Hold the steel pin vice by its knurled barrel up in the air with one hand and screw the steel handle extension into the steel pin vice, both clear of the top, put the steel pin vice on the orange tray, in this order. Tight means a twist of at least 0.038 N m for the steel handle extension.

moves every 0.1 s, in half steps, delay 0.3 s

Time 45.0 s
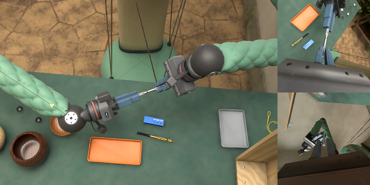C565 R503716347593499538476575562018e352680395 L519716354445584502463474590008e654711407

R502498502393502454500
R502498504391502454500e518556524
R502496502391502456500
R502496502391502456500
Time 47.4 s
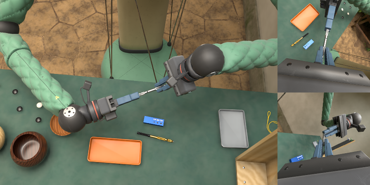C565 R503716347593499537510405471008e373731424 L519716354446584502464474590008e654711407

R502496502602498543500
R502496504605498544500e466444461
R502496504607498546500
R502498504609498546500
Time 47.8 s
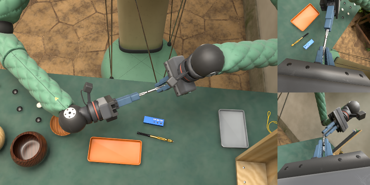C565 R503716347593498538524426437008e369726421 L519716354446584502463474589008e654711407

R502498504609498546500
R502498504605498544500e480446462
R502498502607498544500
R502498502607498544500
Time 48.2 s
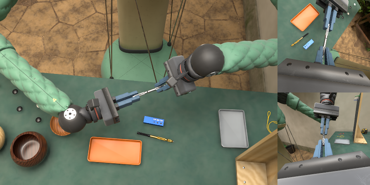C565 R503716347593498538538500407008e362714415 L519716354446584502463474589008e654711407

R502498504607498546500
R502496504609498546500e490444459
R502496504607498546500
R502496502607498546500
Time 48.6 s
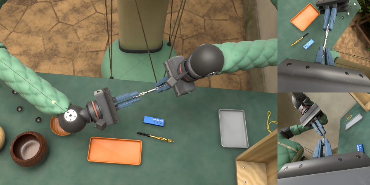C565 R503716347593498537527574438008e357703408 L519716354446584502463474589008e654711407

R502496504609498546500
R502498504607498544500
R502498504607496544500e504448459
R502496502607496544500
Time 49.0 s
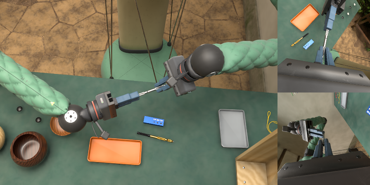C565 R503716347593498537498599510008e354692402 L519716354446584502464474589008e654711407

R502496502607498544500
R502498504605498544500
R502496504605496544500
R502496502607496544500e514446458
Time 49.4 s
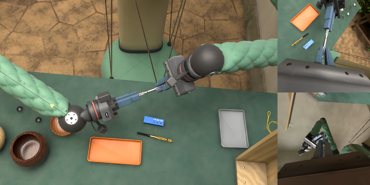C565 R503716347593498537471559576008e352680396 L519716353446584502463474589008e654711407

R502498502607498544500
R502498502607498544500
R502496502605498544500
R502496502607496544500e522444460
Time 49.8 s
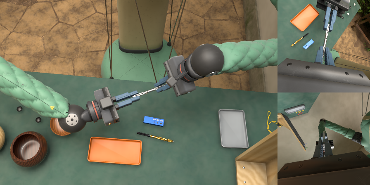C565 R503716347593498537463479591008e353670389 L519716354446584502463474589008e654711407

R502496504609498544500
R502498502605498544500
R502498502605498544500
R502496502607498544500e538442456
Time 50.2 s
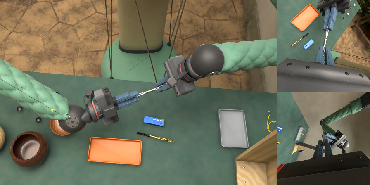C565 R503716347593498538479413546008e355658383 L519716354445584502463474589008e654711407

R502498502607498544500
R502496502600498543510
R502498502565498528500
R502496502527500511500
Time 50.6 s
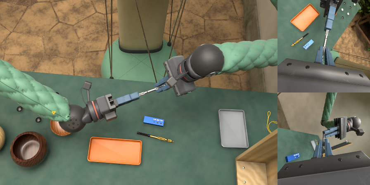C565 R503716347593498537509405471008e360646376 L519716353446584502463474589008e654711407

hold
R500498504
hold
hold
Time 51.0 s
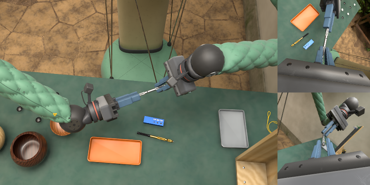C565 R503716347593498537524426437018e364637371 L519716354445584502464474589008e654711407

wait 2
R500498504456500482500
R500498504414500464500
R498498502393502456500
R500496500391502456500e480562526
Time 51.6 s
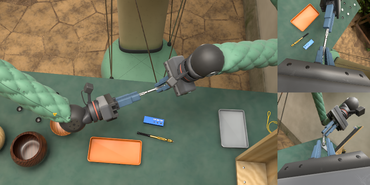C565 R503716347593498537523425438018e364638371 L519716354445584502463474589008e654711407

R500496502391502456500
R502496502393502456500
R502498502393502454500
R500498502393502456500e494562525
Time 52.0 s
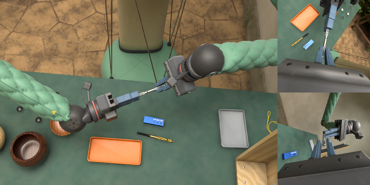C565 R503716347593498538498400500018e358649378 L519716354445584502463474589008e654711407

R500498502391502454500
R500496502391504454500e496556524
R502498502393504456500
R502496502393502456500
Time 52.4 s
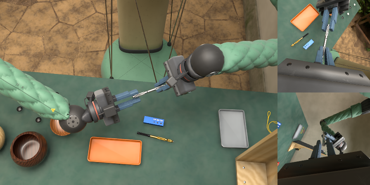C565 R503716347592498538471433568018e355661384 L519716354445584502463474589008e654711407

R502498504391502456500
R502498502393502454500
R502498502393502456500e508558523
R502498502393502456500
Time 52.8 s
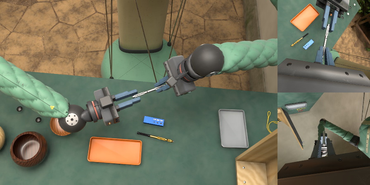C565 R503716347593498538463511592018e353672391 L519716354445584502463474589008e654711407

R502496504391502454500
R502498504393502454500e512556523
R502498502391502454500
R500498502393502456500
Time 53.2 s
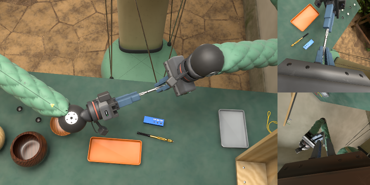C565 R503716347593499538479581554018e353683397 L519716354445584502463474589008e654711407

R500498502393502456500
R502498502393502454500
R504496502391502454500e525558526
R502496502391502454500
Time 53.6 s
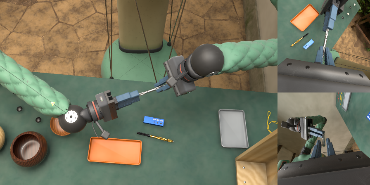C565 R503716347592499538509598481018e354694403 L519716354445584502463474589008e654711407

R502496502393502456500
R502500504393502454500e531560527
R502498504393502454500
R502496504393502456500
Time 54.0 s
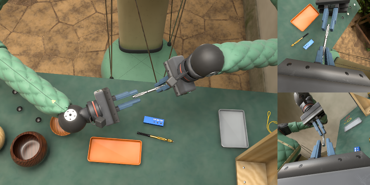C565 R503716347593499538533550420018e358706410 L519716354445584502464474590008e654711407

R502496502393502456500
R502498502391502454500e545558526
R502498502391502454500
R500498502400502459500
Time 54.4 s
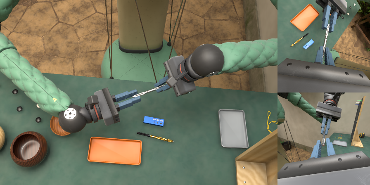C565 R503716347593498538535469412018e363718417 L519716354445584502463474589008e654711407

R500498504435500474500
R500498502475500490500
hold
R500498502500500500500
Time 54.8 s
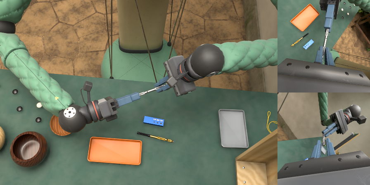C565 R503716347593498537514409460018e372729423 L519716354445584502464474590008e654711407

hold
R502496502500500500489
R502496502
hold
hold
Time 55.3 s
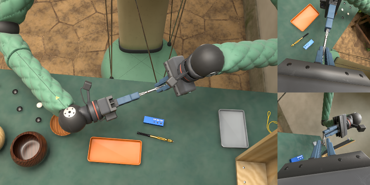C565 R503716347593498538510405471018e373731424 L519716354445584502464474589008e654711407

R500498502506500503500
R500498502544500518497
R500496502582498534500e471458467
R500496502602498543500
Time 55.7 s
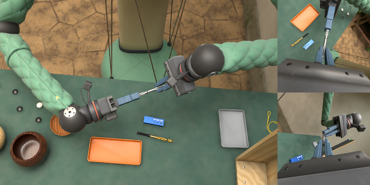C565 R503716347593498538510405471008e373731424 L519716354445584502464474590008e654711407

R500498502609498544500
R500498504609498544500e470446461
R500496504609498546500
R500496502605498544500
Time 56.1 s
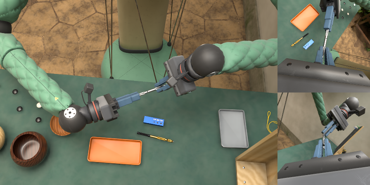C565 R503716347593498538527433431008e367723420 L519716353445584502463474589008e654711407

R500498502607498544500
R500498502605498544500e484446461
R502496502607498544500
R500496502607498546500
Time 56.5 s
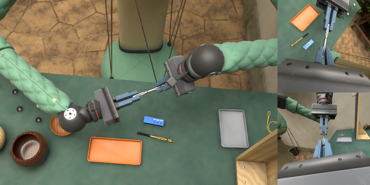C565 R503716347593498537537511408008e360712413 L519716354445584502464474589008e654711407

R502498502609498546500
R500498502609498546500e492446461
R500498502607498544500
R500496502607498544500
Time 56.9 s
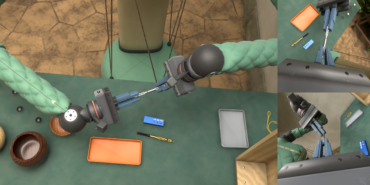C565 R503716347593498537524581446008e356701407 L519716354446584502463474589008e654711407

R500496502607498544500
R500496502609496546500e502446460
R502498502607496544500
R502498502607498544500
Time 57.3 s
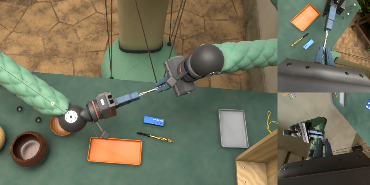C565 R503716347593498537495598519008e353690401 L519716353446584502463474589008e654711407

R500498502607498544500e507448463
R500496502605496544500
R502496502605496544500
R502496502607498544500
